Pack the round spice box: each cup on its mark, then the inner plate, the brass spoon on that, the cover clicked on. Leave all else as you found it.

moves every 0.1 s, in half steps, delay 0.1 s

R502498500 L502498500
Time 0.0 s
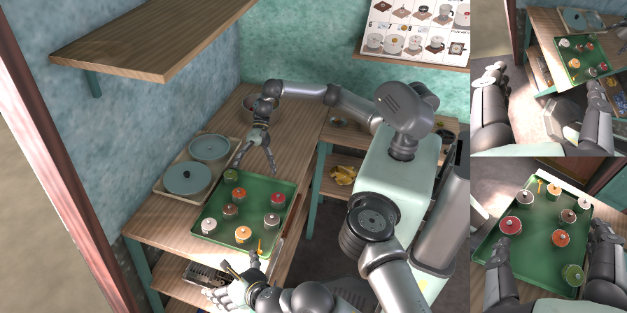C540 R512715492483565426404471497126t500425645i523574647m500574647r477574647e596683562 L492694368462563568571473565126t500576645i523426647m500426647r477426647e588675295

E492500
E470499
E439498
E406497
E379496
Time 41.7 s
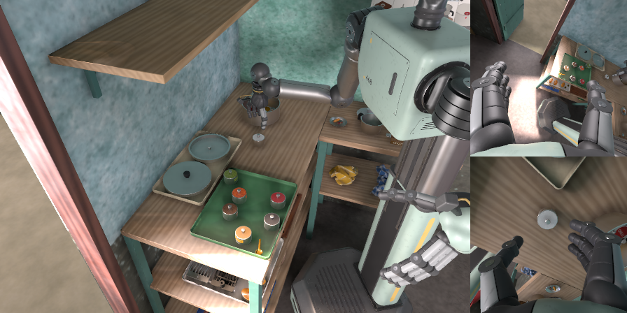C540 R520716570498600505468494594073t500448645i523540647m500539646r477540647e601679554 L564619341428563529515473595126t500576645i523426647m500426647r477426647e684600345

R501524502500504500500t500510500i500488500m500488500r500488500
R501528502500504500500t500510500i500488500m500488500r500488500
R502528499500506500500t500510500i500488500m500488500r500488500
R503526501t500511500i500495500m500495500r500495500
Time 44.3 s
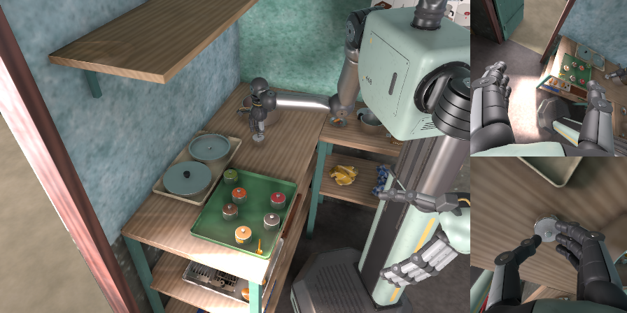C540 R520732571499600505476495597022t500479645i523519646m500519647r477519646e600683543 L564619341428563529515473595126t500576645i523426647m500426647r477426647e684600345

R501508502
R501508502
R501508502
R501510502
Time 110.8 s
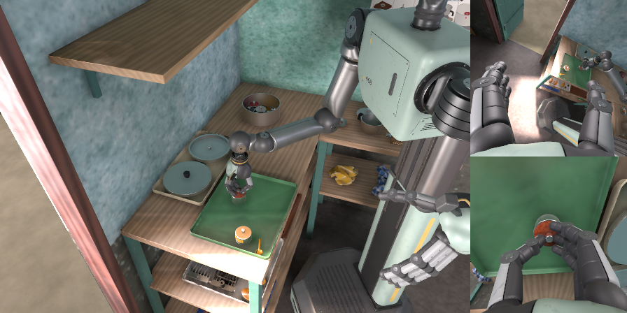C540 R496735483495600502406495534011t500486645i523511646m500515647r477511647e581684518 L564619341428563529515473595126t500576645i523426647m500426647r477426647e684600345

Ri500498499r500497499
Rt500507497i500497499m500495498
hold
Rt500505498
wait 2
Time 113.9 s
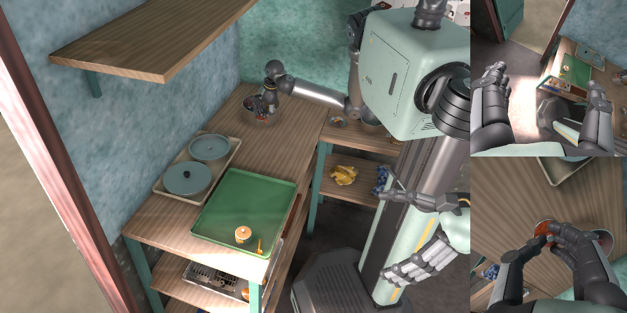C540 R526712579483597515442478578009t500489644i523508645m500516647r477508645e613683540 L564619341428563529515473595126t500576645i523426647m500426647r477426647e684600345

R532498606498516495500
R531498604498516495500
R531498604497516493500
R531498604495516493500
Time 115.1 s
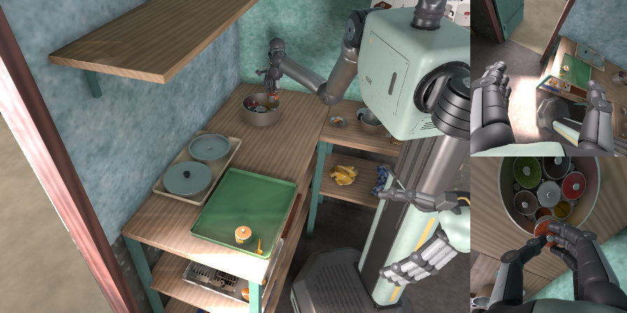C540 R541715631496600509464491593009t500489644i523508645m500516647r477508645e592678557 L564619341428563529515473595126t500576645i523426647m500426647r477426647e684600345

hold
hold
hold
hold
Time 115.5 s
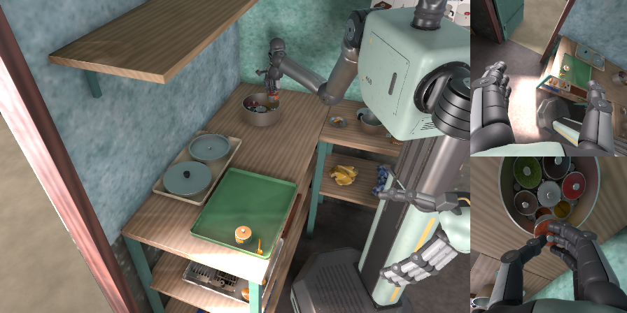C540 R541715631496600509464490593009t500489644i523508645m500516647r477508645e592678557 L564619341428563529515473595126t500576645i523426647m500426647r477426647e684600345

hold
R501498497
hold
hold
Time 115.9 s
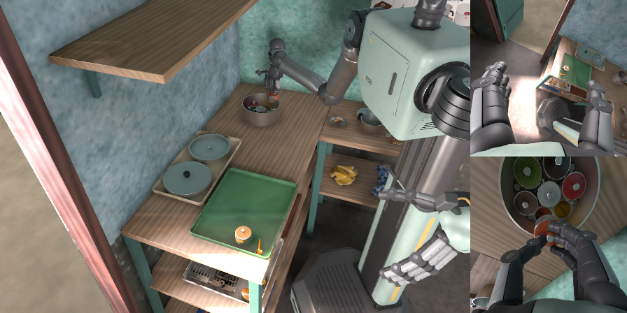C540 R541715630496600509464490593009t500489644i523508645m500516647r477508645e592678557 L564619341428563529515473595126t500576645i523426647m500426647r477426647e684600345

hold
R503512497
R506528493
R506544493
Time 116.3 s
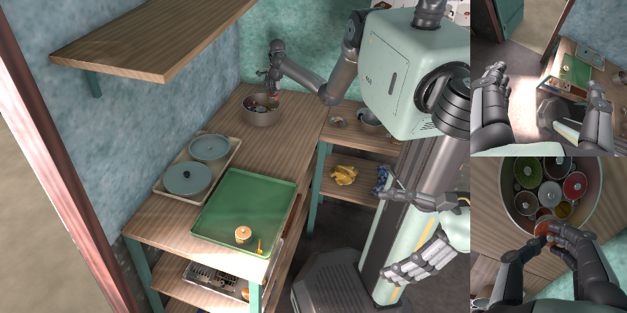C540 R542718630496600509464490593009t500489644i523508645m500516647r477508645e592679555 L564619341428563529515473595126t500576645i523426647m500426647r477426647e684600345

R504554498
R503560501
R500558500
R500546500t500504499
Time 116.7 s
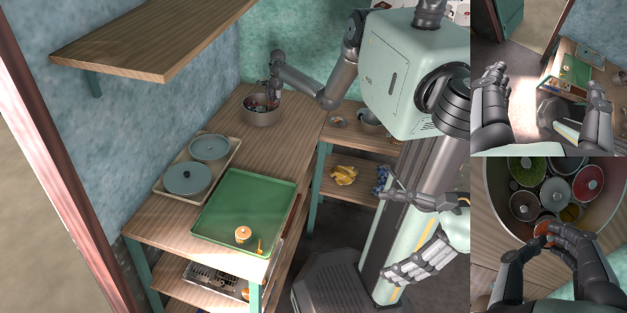C540 R542729629496600509464491593009t500489644i523508645m500516647r477508645e590680551 L564619341428563529515473595126t500576645i523426647m500426647r477426647e684600345

R502534499
R502518499m500492498
R500508500
R500502500t500505498
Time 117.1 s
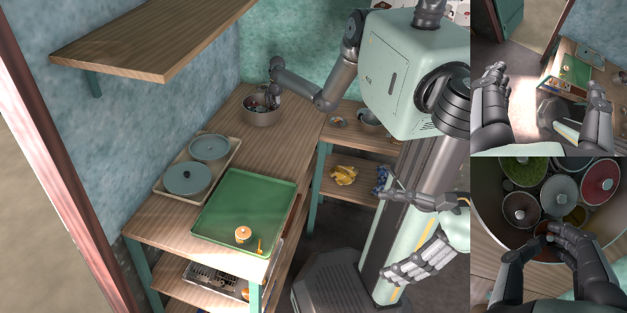C540 R542736629497600509464491593009t500489644i523508645m500515647r477508645e587680548 L564619341428563529515473595126t500576645i523426647m500426647r477426647e684600345

Ri500499500m500492497
Rr500499500
hold
R500502500t500504499m500494498
Rt500501500m500498500r500501500
R500498500t500499500i500501500m500501500
Rr500502500
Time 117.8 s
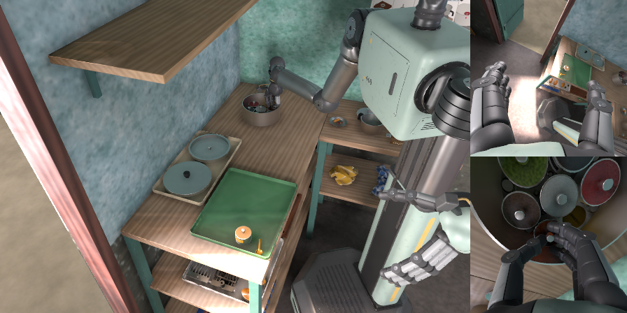C540 R542736629496600509464490593009t500489645i523507645m500516647r477508645e586680548 L564619341428563529515473595126t500576645i523426647m500426647r477426647e684600345

R501494502t500499500i500502500m500501500r500502500
R501476502t500499500i500502500r500502500
R502456499502498499500t500496500i500504500m500503500r500504500
R502432495503494501500t500492500i500508501m500505500r500508501
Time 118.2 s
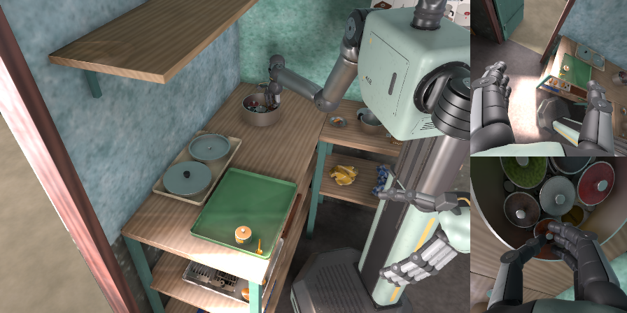C540 R542732629496600509464490593012t500487645i523509645m500517647r477510645e587680549 L564619341428563529515473595126t500576645i523426647m500426647r477426647e684600345

R499418483506488504500i500508501m500504499r500508501
R492426453510482507500i500507501m500501499
R486448419512476508500i500504501m500499499e557516462
R482472399514472507500m500498500r500502500
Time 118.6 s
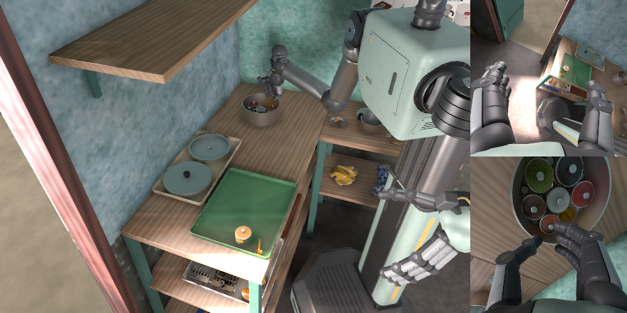C540 R540716620491598516453482586022t500480645i523517646m500520647r477518646e598682546 L564619341428563529515474595126t500576645i523426647m500426647r477426647e684600345

R481490393515470509500i500502501
R481500393513472510500
R481502393510472509500
R481502393509472509500
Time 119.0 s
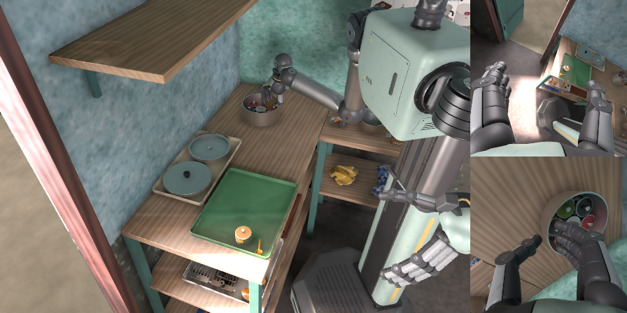C540 R536715599482596523439471574021t500480645i523519647m500519647r477519646e608685535 L564619341428563529515473595126t500576645i523426647m500426647r477426647e684600345

R480502395509472509500
R480502395507472510500
R480502395504472509500
R480500395503472507500
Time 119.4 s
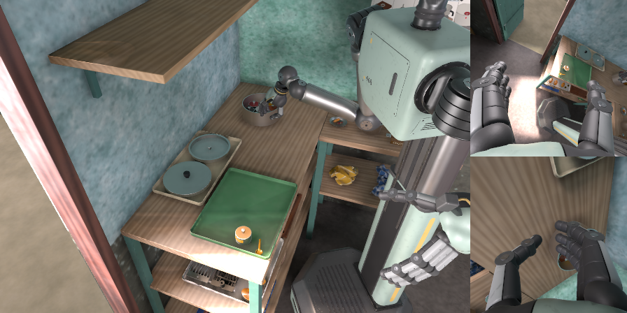C540 R531715576470592524428462557021t500480645i523519647m500519647r477519646e620684521 L564619341428563529515473595126t500576645i523426647m500426647r477426647e684600345

R481500397501472508500
R480502400499470507500
R478502396498470505500
R477500394497470503500
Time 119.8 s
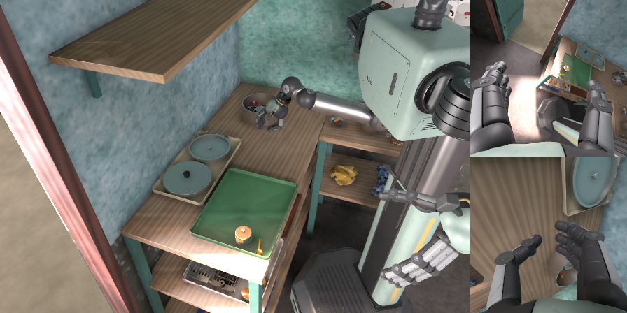C540 R527715553461590518419457540021t500480645i523519647m500519647r477519646e630681516 L564619341428563529515473595126t500576645i523426647m500426647r477426647e684600345

R478500396495472502500
R477500394494470501500
R477500394495470498500
R475498395494470496500
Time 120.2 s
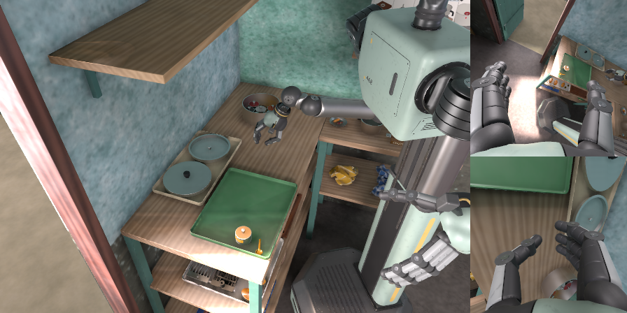C540 R522715530457590507413457523021t500480645i523519647m500519647r477519646e634680527 L564619341428563529515473595126t500576645i523426647m500426647r477426647e684600345

R476498397495472493500
R477500394496472491500e428516534
R478500396498470490500e421516513
R475498395498470490500
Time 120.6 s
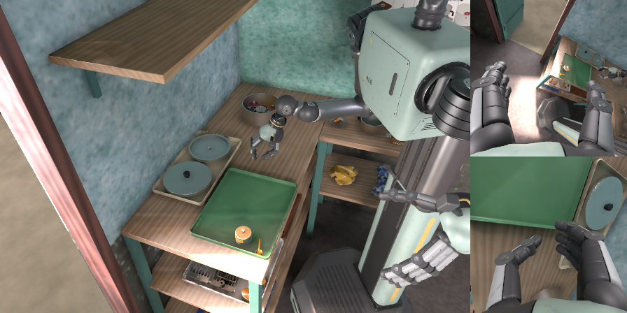C540 R517715504463593495407463502021t500480645i523519647m500519647r477519646e617682541 L564619341428563529515473595126t500576645i523426647m500426647r477426647e684600345

R475498395501472487500
R477500394502472486500
R477500399502472486500
R477502394504472485500
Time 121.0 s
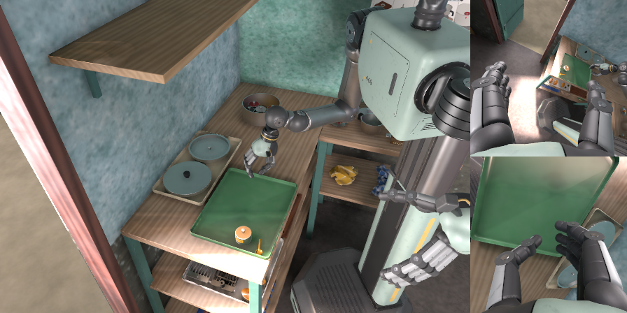C540 R511715481474596490406472481021t500480645i523519647m500519647r477519646e598685533 L564619341428563529515473595126t500576645i523426647m500426647r477426647e684600345

R476506397507472486500
R477512399509472485500
R478522400509472485500
R482536414509474485500
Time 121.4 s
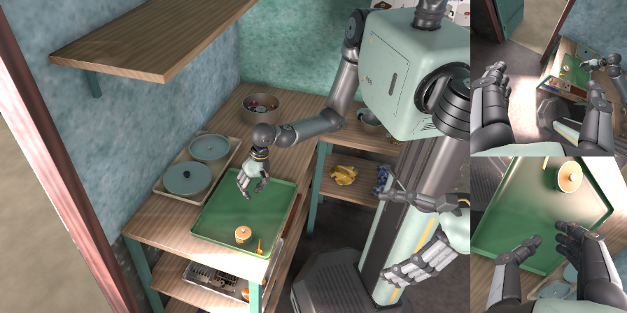C540 R507717461485599493409483463021t500480645i523519647m500519647r477519646e586685521 L564619341428563529515473595126t500576645i523426647m500426647r477426647e684600345

R487548431508476488500
R494544461505482491500
R497536484504488494500
R501520497
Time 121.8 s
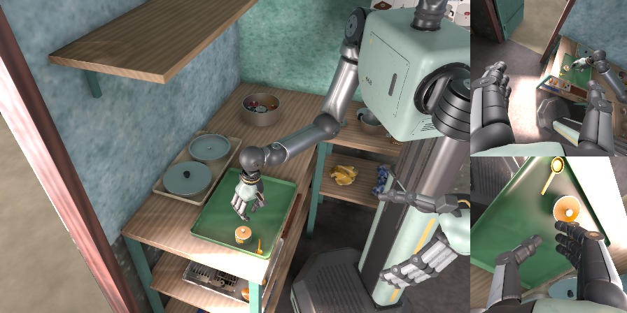C540 R504727448495600497415494448021t500480645i523519647m500519647r477519646e578682507 L564619340428563529515473595126t500576645i523426647m500426647r477426647e684600345

R502506504
hold
hold
hold
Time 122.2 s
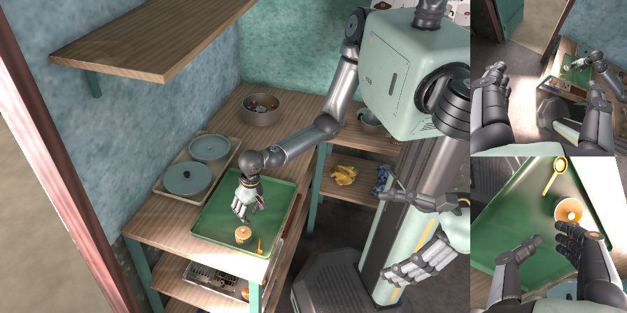C540 R505729448495600497415495447021t500480645i523519647m500519647r477519646e577681505 L564619341428563529515473595126t500576645i523426647m500426647r477426647e684600345

hold
hold
R502498504
hold
R502498504
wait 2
B501501500
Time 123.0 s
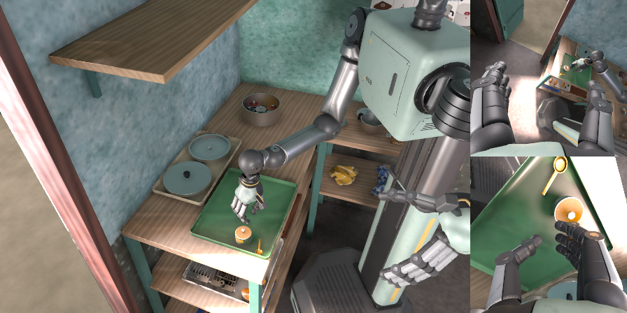C540 R504729448495600497415495447021t500480645i523519647m500519647r477519646e577681506 L564619341428563529515473595126t500576645i523426647m500426647r477426647e684600345

B505508500
B513519500
B518528500
B517527500
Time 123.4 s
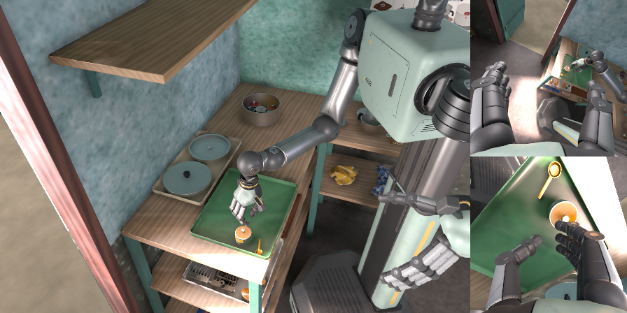C540 R502728442495600497415494447021t500480645i523519647m500519647r477519646e574681498 L561618335428563528515474595126t500576645i523426647m500426647r477426647e680600337

B510516500
hold
hold
hold
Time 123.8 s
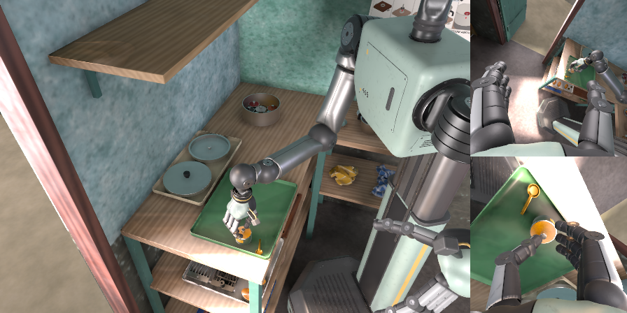C540 R498729434495600498415495447021t500480645i523519647m500519647r477519646e572681493 L558620326428563529515473595126t500576645i523426647m500426647r477426647e678600332

hold
hold
hold
hold
